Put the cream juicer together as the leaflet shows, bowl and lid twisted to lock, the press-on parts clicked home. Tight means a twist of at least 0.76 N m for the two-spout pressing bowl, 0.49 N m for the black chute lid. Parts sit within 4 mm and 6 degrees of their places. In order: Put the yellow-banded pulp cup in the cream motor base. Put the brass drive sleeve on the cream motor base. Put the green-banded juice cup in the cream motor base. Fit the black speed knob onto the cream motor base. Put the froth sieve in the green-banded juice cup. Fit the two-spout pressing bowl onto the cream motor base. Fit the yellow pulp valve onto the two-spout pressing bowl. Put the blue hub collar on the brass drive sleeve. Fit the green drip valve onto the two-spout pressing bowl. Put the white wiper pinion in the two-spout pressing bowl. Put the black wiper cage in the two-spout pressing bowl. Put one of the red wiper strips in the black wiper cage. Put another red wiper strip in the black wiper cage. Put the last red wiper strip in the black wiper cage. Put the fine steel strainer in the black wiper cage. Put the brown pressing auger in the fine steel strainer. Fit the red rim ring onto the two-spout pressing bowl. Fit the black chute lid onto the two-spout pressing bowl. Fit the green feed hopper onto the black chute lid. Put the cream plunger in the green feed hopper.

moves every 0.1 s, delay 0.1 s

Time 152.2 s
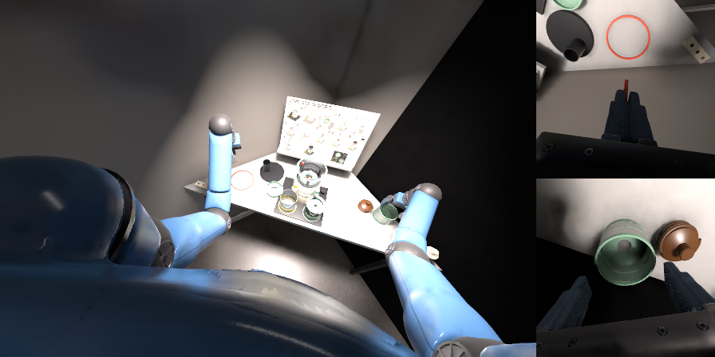C556 R651703341510598518412500548094e593633272 L461652386498594535401502487005e456645302

L547482498505518500500
L548483498504518500500
L548484498504517500500
L548484497503517500500
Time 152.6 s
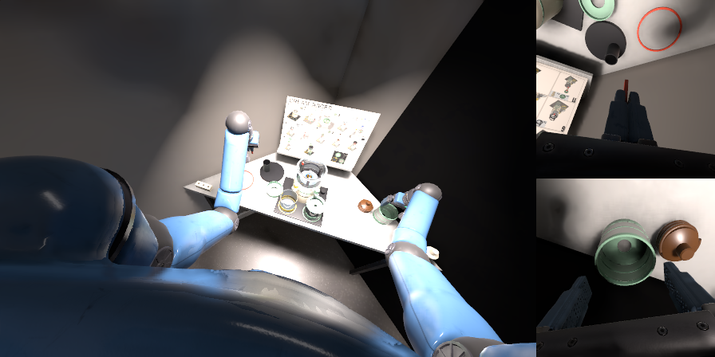C556 R651703341510598518412500548094e593633272 L482644386508591541401502514005e463643303

L548485497503517500500
L548486497502517501500
L548486496502518501500
L549487496501518501500
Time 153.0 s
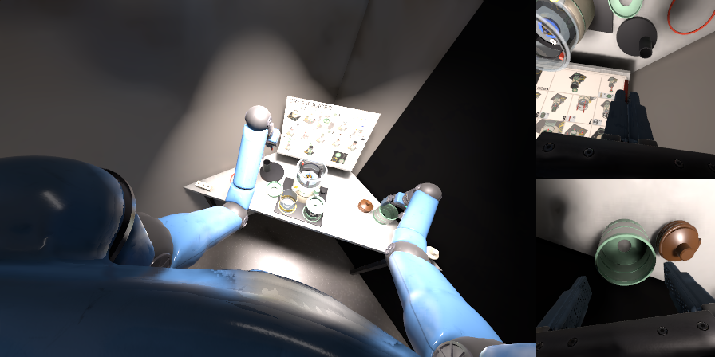C556 R651703341510598518412500548094e593633272 L504638385518589542408499540005e471640306

L549489496500517502500
L549491496499517503500
L549494495497517503500
L544498495496515504500
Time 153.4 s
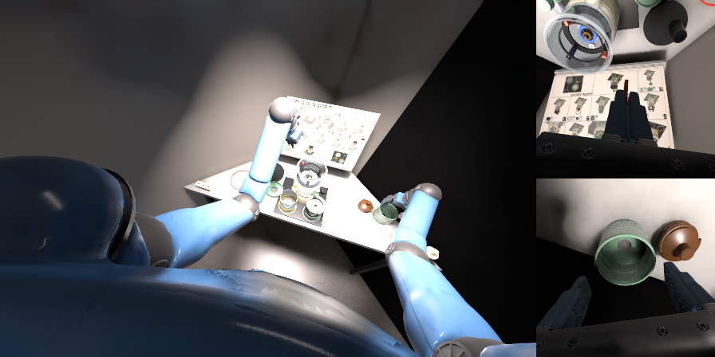C556 R651703341510598518412500548094e593633272 L526633383525590536422496563005e481634311

L533501496496512504500
L525503497496510503500
L522504497496509503500
L521506497496508504500
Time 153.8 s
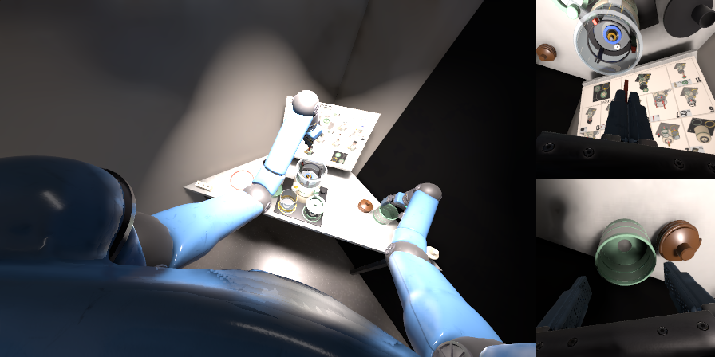C556 R651703341510598518412500548094e593633272 L542633382526593525437497577005e490626315

L520509496496508504500
L520512497496509504500
L519513497495509504500
L519519497496510503500
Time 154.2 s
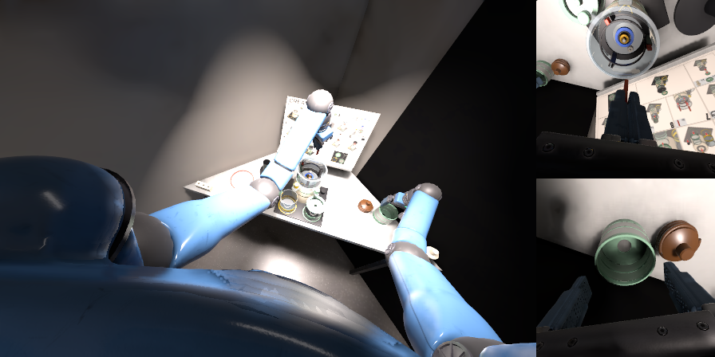C556 R651703341510598518412500548094e593633272 L551637380522596515448498585005e495621317

L520532498499514502500
L517540498500517500500
L510539498500517499500
L503530499501514499500
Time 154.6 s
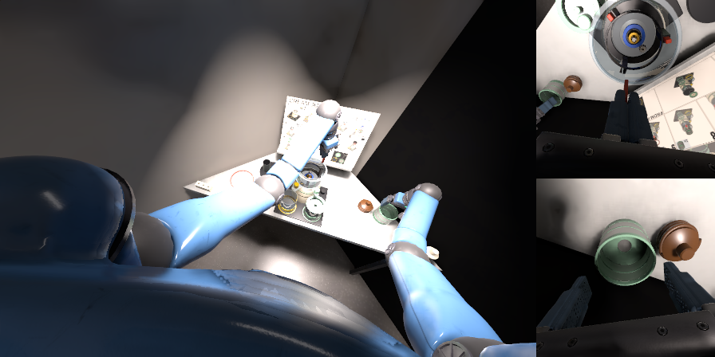C556 R651703341510598518412500548094e593633272 L560651379521598507467500594005e499618317

L500515499501507500500
hold
L500498500500500500500
hold
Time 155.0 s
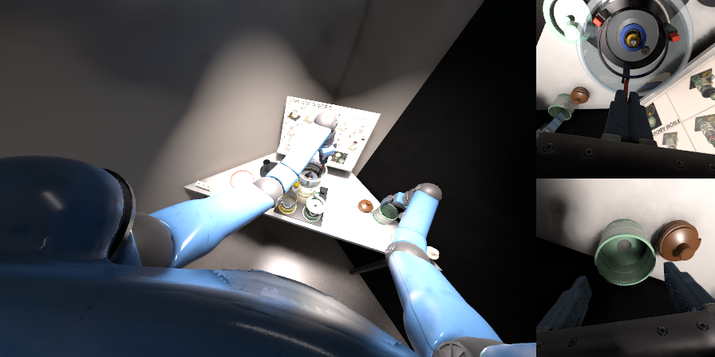C556 R651703341510598518412500548094e593633272 L561659379522597505479500598005e498619316

hold
L500500499
L501501499
L501502499
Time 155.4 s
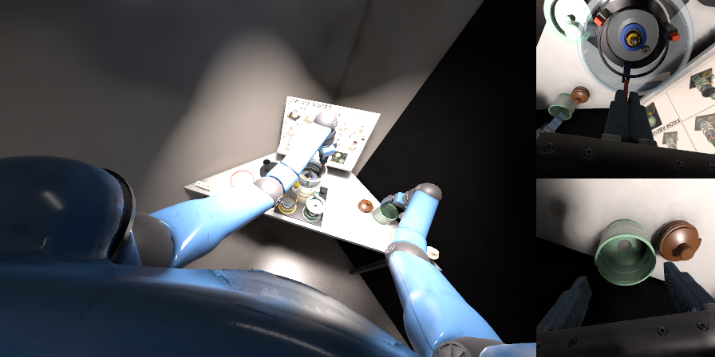C556 R651703341510598518412500548094e593633272 L561659379522597505479500598005e498619316

L500503500
L500505500
L500505500
L500505499
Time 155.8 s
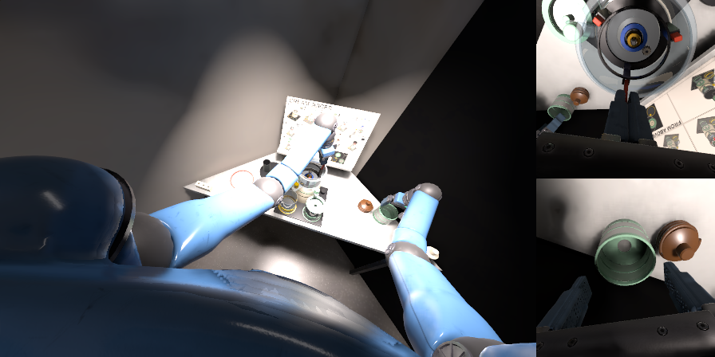C556 R651703341510598518412500548094e593633272 L561661379522597505479500598005e498619316

L499505499
L499505500
L500505500
L500505500
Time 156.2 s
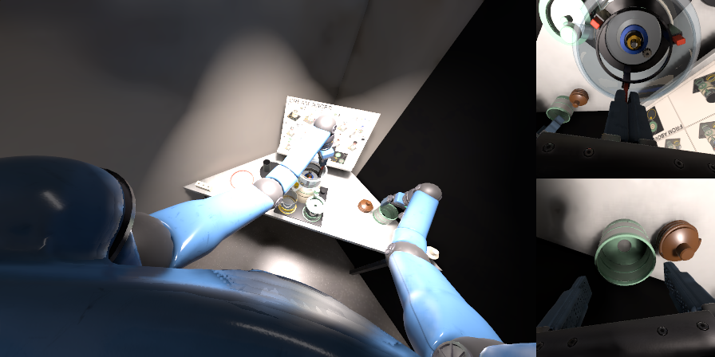C556 R651703341510598518412500548094e593633272 L561663379522597505479500598005e498620316

L500506500
L500506500
L500505499
L499505499
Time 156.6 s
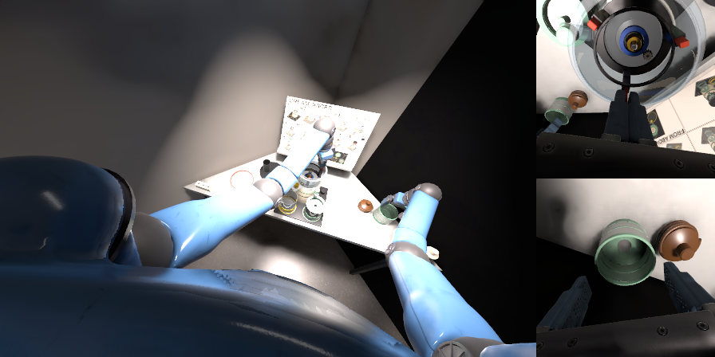C556 R651703341510598518412500548094e593633272 L561666379522597505479500598005e497620315

L499505500
L500505500
L500505500
L500505500
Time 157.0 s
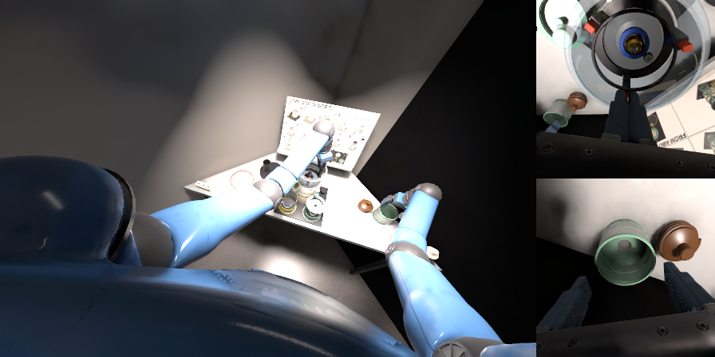C556 R651703341510598518412500548094e593633272 L561668379522597505479500598005e497621315

L500505500
L500505499
L499505499
L500505500
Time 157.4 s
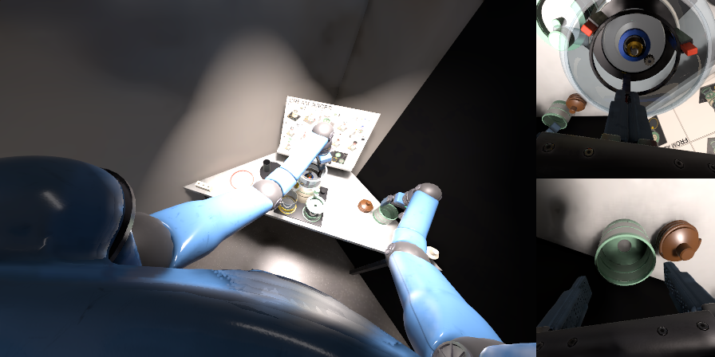C556 R651703341510598518412500548094e593633272 L561671379522597505479500598005e497621315

L500505500
L500505500
L500505500
L500503500
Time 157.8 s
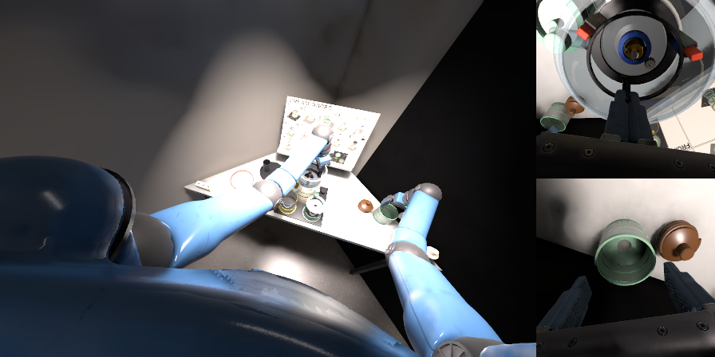C556 R651703341510598518412500548094e593633272 L561673379522597505479500598005e497621315

hold
hold
hold
hold
R500507501
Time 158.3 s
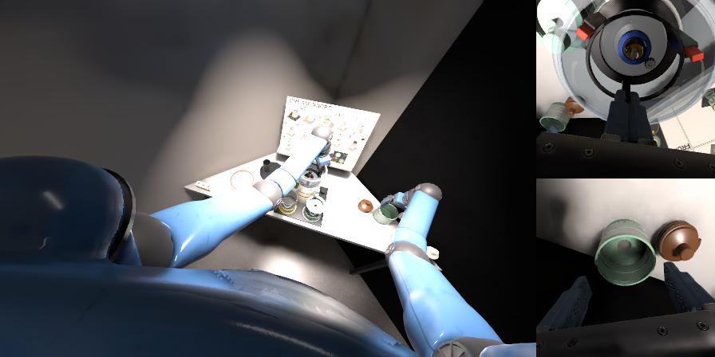C556 R651703342510598518412500548094e593633272 L561673379522597505479500598005e497621315

R500514501
R500517501
R500517501
R500514500
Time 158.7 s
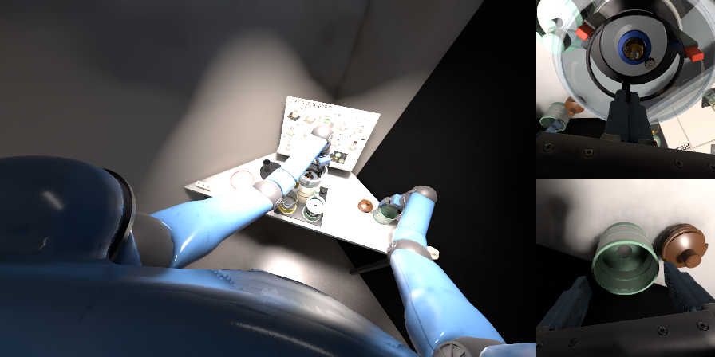C556 R651709342510598518412500548094e594631273 L561673379522597505479500598005e497621315

R500511500
R500506500
hold
hold
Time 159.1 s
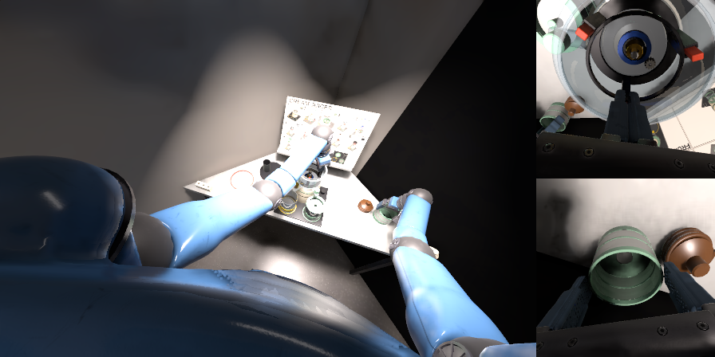C556 R651713342510598518412500548094e595629274 L561673379522597505479500598005e497621315

hold
hold
hold
R501500501
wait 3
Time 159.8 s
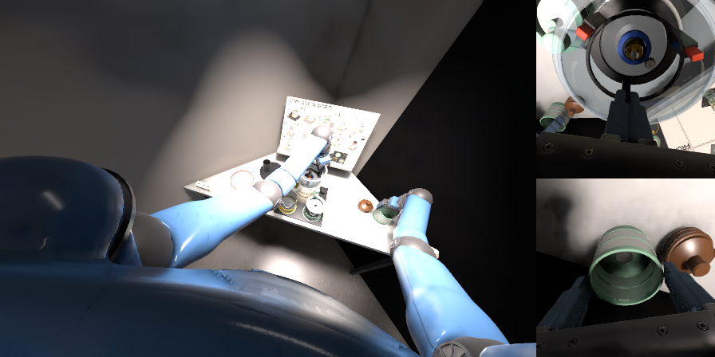C556 R651713342510598518412500548094e596629275 L561673379522597505479500598005e497621315

R500500500501500500460 L499501500500500500510
R500500500501500500460 L499501500500500500508
R500500500500500500460
R500500500 L500501499
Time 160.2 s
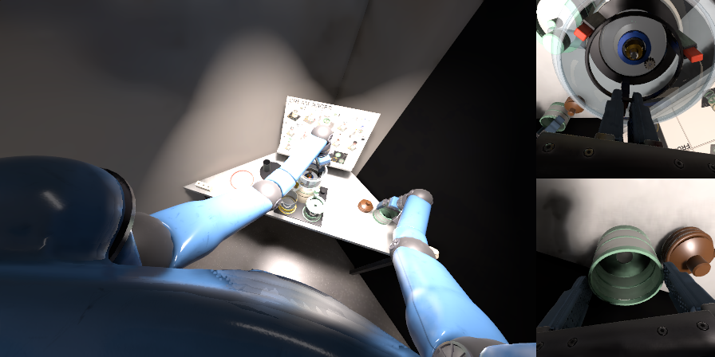C556 R651713342510598519412500548088e595630274 L561673379522597505479500598015e497621315

R500500500500500500490
R500500500500500500490
R499491500500500500490 L500494500
R499474500 L500481500
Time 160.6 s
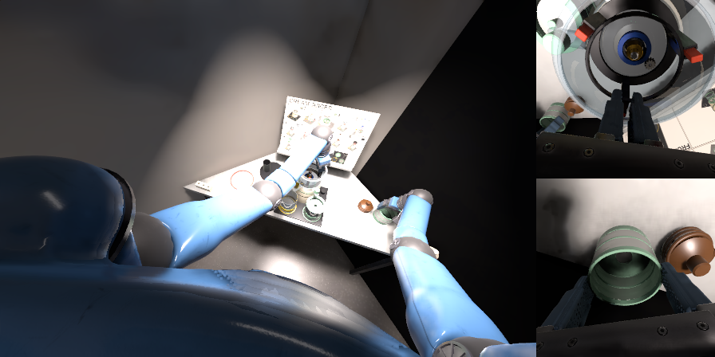C556 R651713342510598518412500548088e596629274 L561673379522597505479500598013e497621315

R496458501 L495471500
R491450502 L486471500
R484449504 L472478501
R476452508499498500500 L458486503
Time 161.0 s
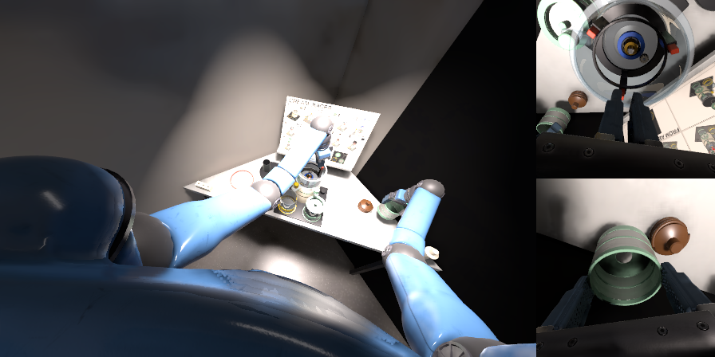C556 R648694343510598519412500548088e591634271 L557662379522597505479499598013e495622315

R467459511 L450497505499499501500
R460467513500498500500 L448506506499498501500
R455473515500497500500 L449512505499496502500
R453476515500497501500 L449515504499494503500
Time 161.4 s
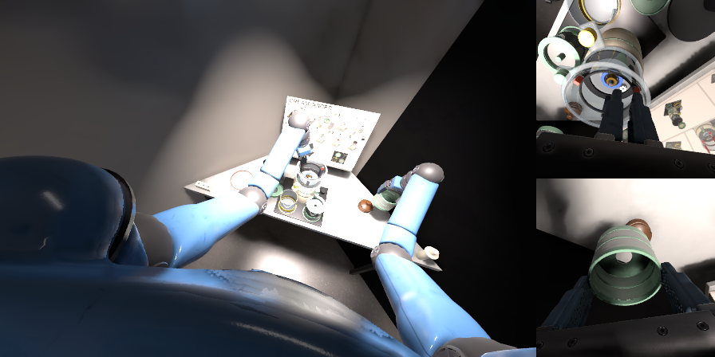C556 R633677347510598519411500545088e585637271 L535662381521598505477500597013e485629314

R454476515500498501500 L449516504499493503500
R454476515500498500500 L450517504499492503500
R453476515500497500500 L451519505499492504500
R454476515500497501500 L452521505499492504500
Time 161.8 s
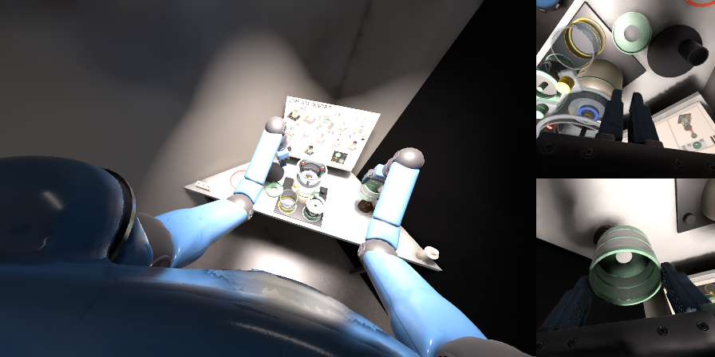C556 R613667354509598519409500542088e577638275 L513669383516599506466500594013e474636311

R455475516500498500500 L453523505499492504500
R455475516501498500500 L454526504499492504500
R455474516503497500500 L456530503499492503500
R456473517506497499500 L459533503498493503500
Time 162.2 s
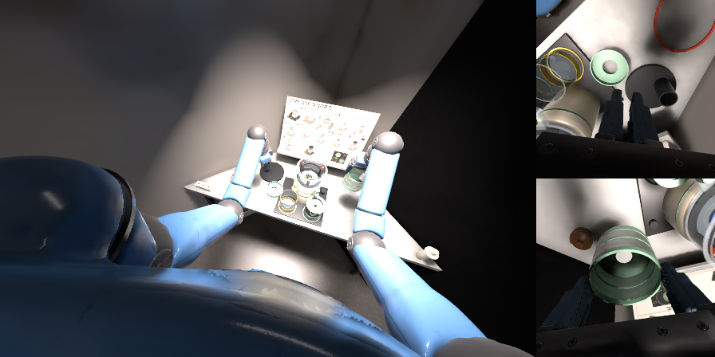C556 R592656361508598520408500538088e570636280 L492680385510599505454500589013e466640307

R457471517508498499500 L463536502498493504500
R458471517508498499500 L467539502499492504500
R459471518507497500500 L473543502499492503500
R458470519507497501500 L478547502498492503500
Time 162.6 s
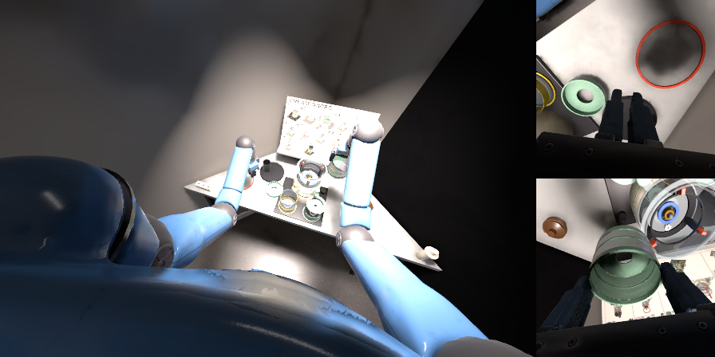C556 R573643368509595531406498535088e562634284 L476697386505600503444500583013e460642306

R460478518504498501500 L485546501498492503500
R464491515499498501500 L492543500498492503500
R470510511493499501500 L496531500499494502500
R478530506486499501500 L499513500500497501500
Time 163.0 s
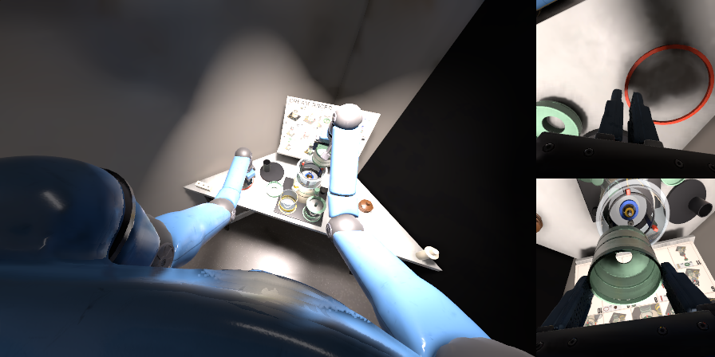C556 R556637376507594533405496532088e554629291 L470718386501600499435501576013e459640309

R486541502487499500500
R494542500494500500500
R498531499
R499513499
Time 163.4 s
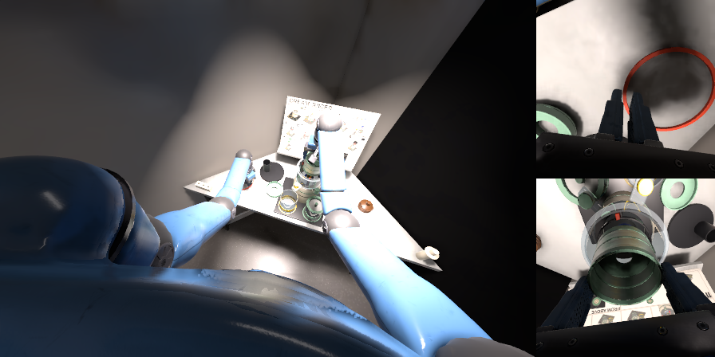C556 R551654377507598519405500532088e551627292 L470719386500600500434500575013e459640310

hold
R500499500
hold
L500500500500500500511
R500499499
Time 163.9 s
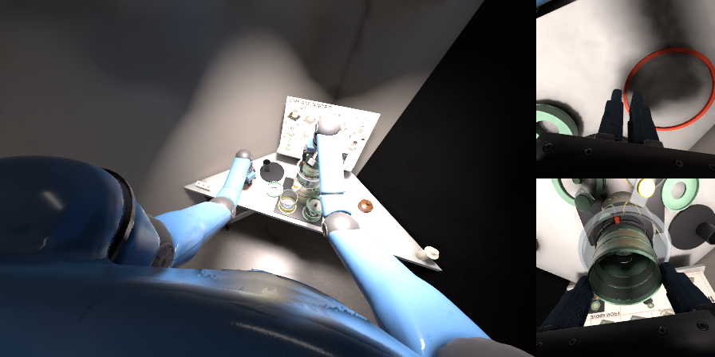C556 R551656377506598519405500532088e551628291 L470719386500600500434500575013e459640310

R499501499
R499503499 L500499499
R500504499
R500505499
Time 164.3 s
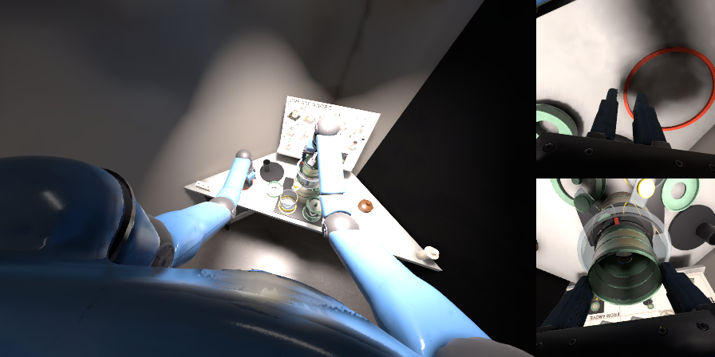C556 R550657377506598519405500532088e551628291 L470719386500600500434500575024e459640310

R500505500
hold
hold
hold
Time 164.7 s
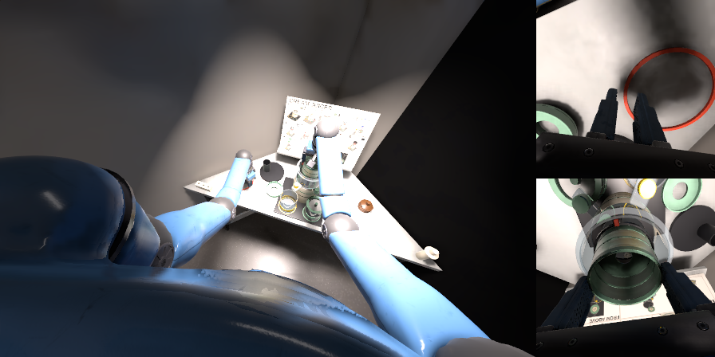C556 R550659377506598520405500532088e551629290 L470719386500600500434500575024e459640310

hold
hold
R500499499
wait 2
R500506499
R499514499
R499517499
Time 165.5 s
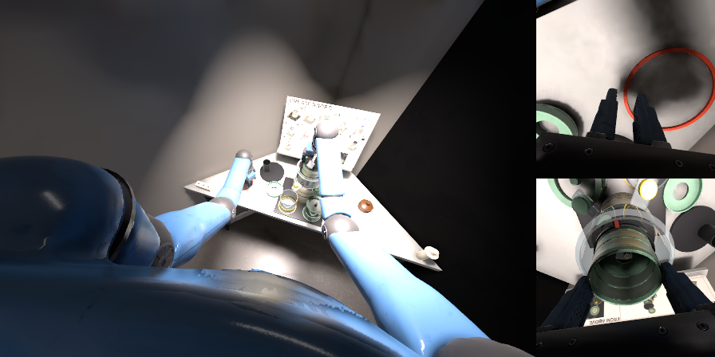C556 R550661377506598519405500532088e551629290 L470719386500600500434500575024e459640310

R500516500
R500515500
R500515500
R500513500
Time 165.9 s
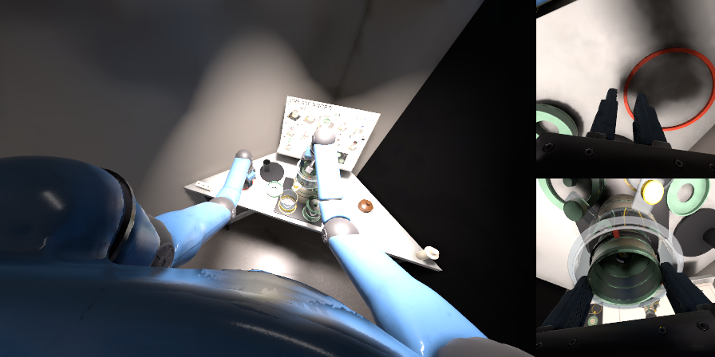C556 R550668377506598519405500532088e551631288 L470719386500600500434500575024e459640310

R500510499
R500505499
R500503499
hold
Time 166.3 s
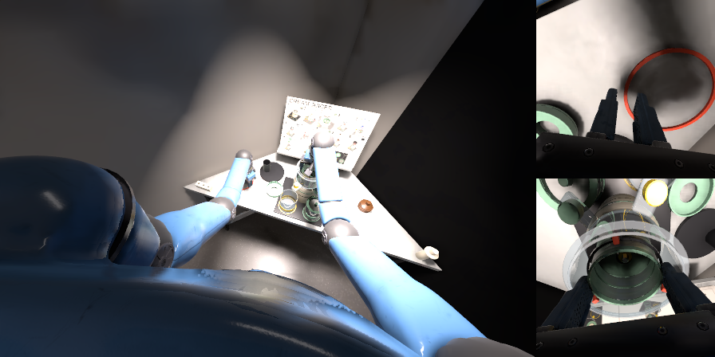C556 R550671377507598520405500532088e551632288 L470719386500600500434500575024e459640310

hold
R500500501500500500500
hold
hold
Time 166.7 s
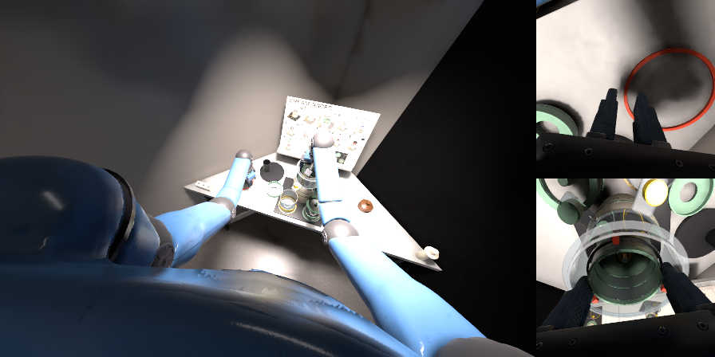C556 R550671377507598520405500532088e551632287 L470719386500600500434500575024e459640310

hold
R500498499
hold
R500499499500500500510
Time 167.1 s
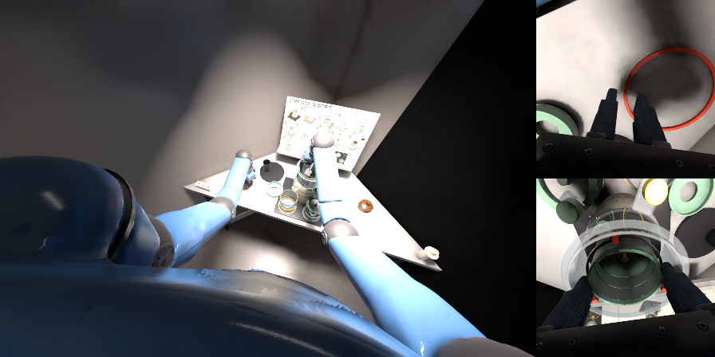C556 R550671377507598520405500532088e551632287 L470719386500600500434500575024e459640310

R500500500
hold
hold
hold
hold
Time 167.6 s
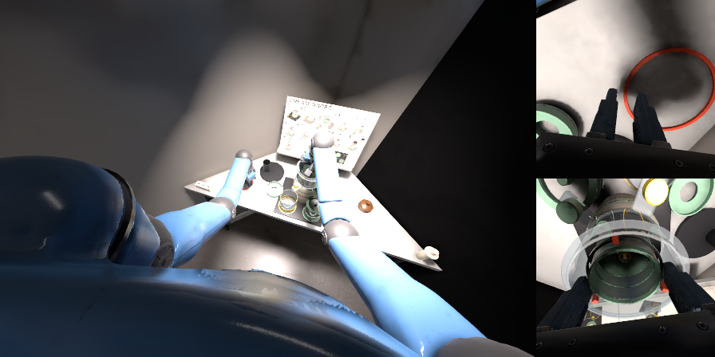C556 R550672377507598520405500532094e551632287 L470719386500600500434500575024e459640310

R500493499499500500500
R500482499
R503471498
R509465496
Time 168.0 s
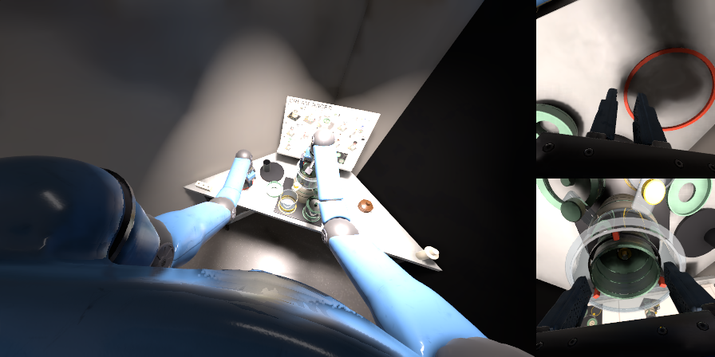C556 R550668377507598520405500532094e551631288 L470719386500600500434500575024e459640310

R520469494501500500500
R533482491502500499500
R543497488
R548508487501500500500
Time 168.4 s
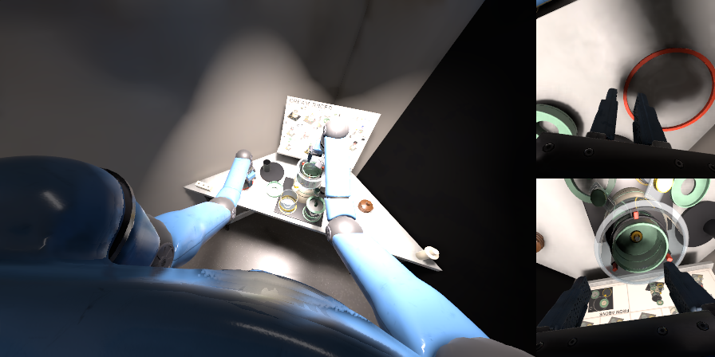C556 R559655374507597521405500532094e555631289 L470719386500600500434500575024e459640310

R548516487502500500500
R547520488
R546522488501500499500
R545523487501500499500
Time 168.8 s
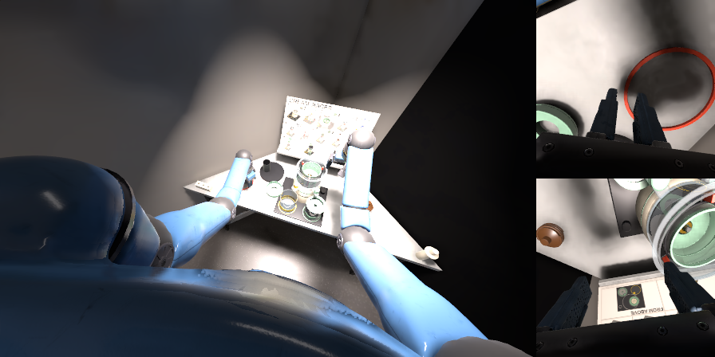C556 R580661369507597523405499532094e563635282 L470719386500600500434500575024e459640310

R545523487502500499500
R545524487
R545524487501500499500
R544525487502501499500
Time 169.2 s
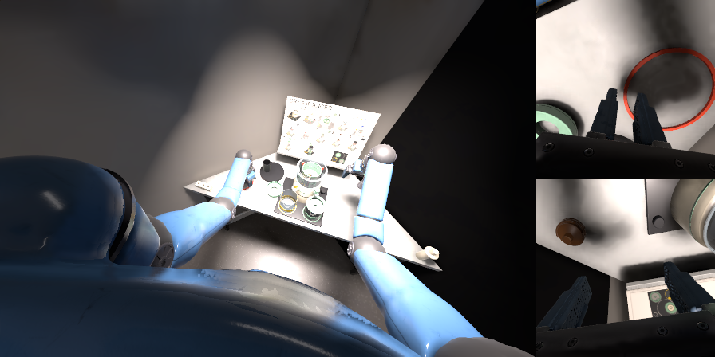C556 R601672364508596525405500531094e571638276 L470719386500600500434500575024e459640310

R543527488502501499500
R541529489502500499500
R537533489
R532539490501500499500
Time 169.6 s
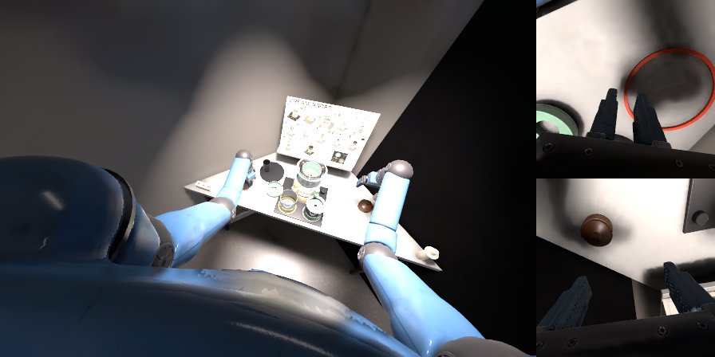C556 R620685358509596528405499532094e578639272 L470719386500600500434500575024e459640310

R525541493
R515539496501500499500
R507529498
R501513499
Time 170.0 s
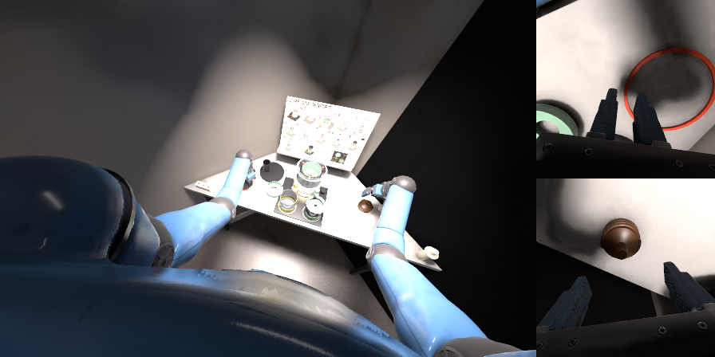C556 R631702355509595529405500532094e582638271 L470719386500600500434500575024e459640310

hold
R499499500
hold
R500503501500500500460
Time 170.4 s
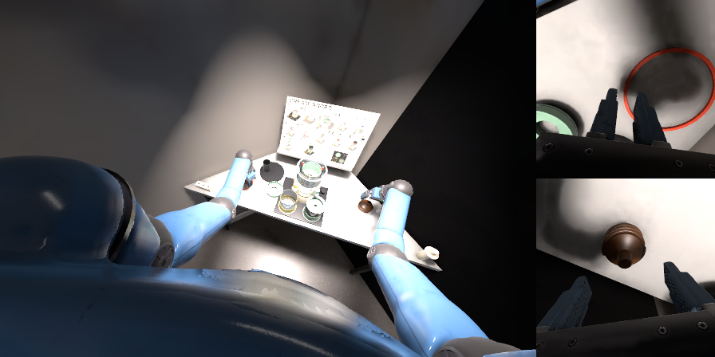C556 R632706355510595529405500532094e583638271 L470719386500600500434500575024e459640310

R499510501500500500460
R499515501500500500460
R499517500
R500515500500500500460
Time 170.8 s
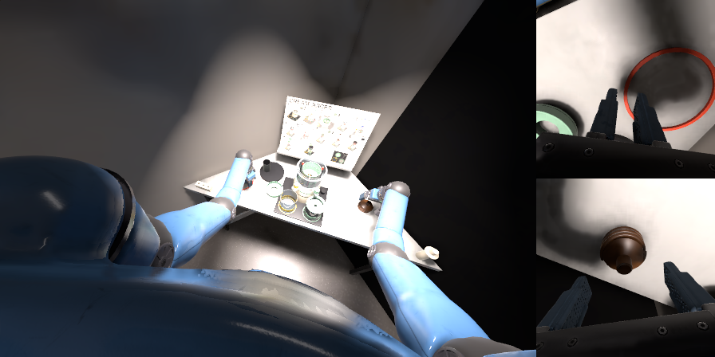C556 R631710355510595529405500532089e583637272 L470719386500600500434500575024e459640310

R500513500500500500470
R500508499
hold
R500500500
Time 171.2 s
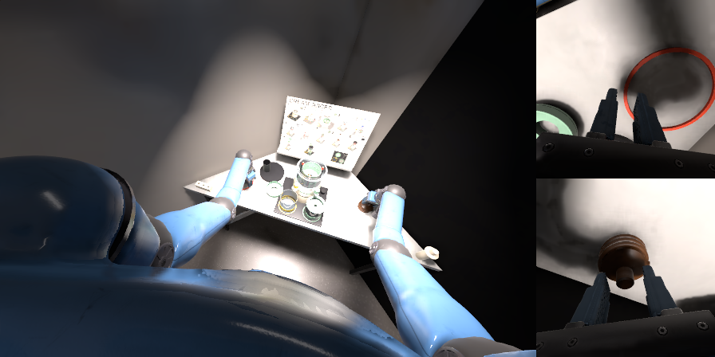C556 R631716355510595529405500532044e584635274 L470719386500600500434500575024e459640310

hold
hold
hold
R500500500500500500460
R500500499500500500460
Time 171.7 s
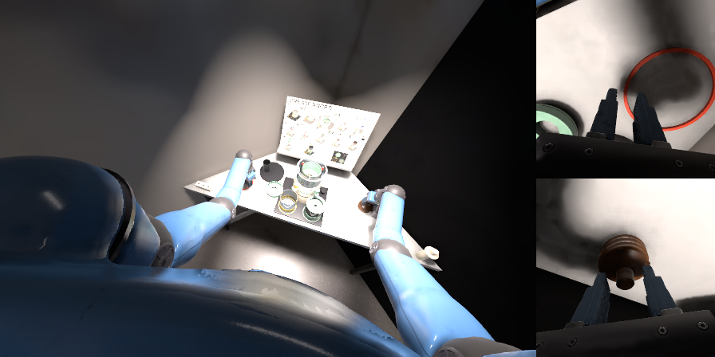C556 R631716355510595529405500532044e584635274 L470719386500600500434500575024e459640310

R500499499500500500460
hold
R500499500500500500471
hold
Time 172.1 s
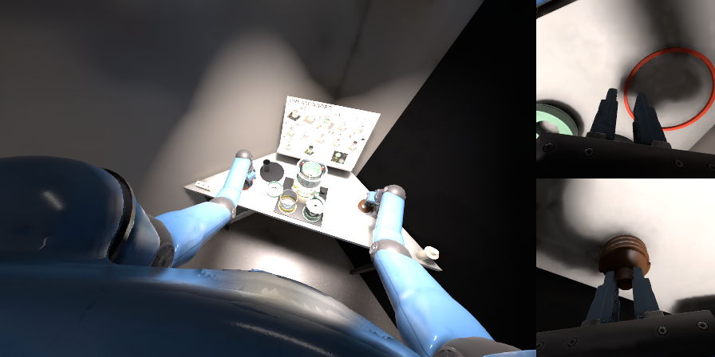C556 R631716355510595529405500532021e584635274 L470719386500600500434500575024e459640310

R499497501
R496483502
R491466502
R481457504
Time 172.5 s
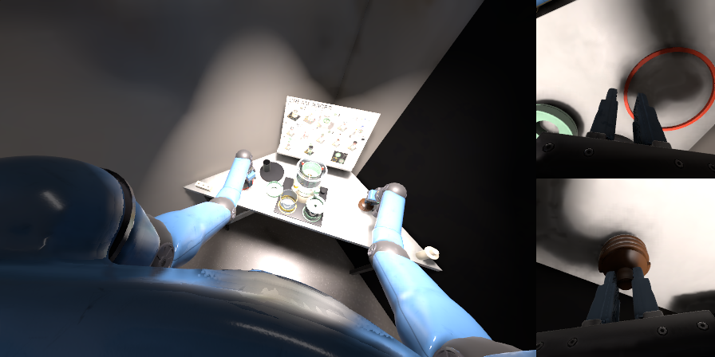C556 R630711356510595529405500532021e583636273 L470719386500600500434500575024e459640309

R472455507
R466456509
R464459510
R463461511
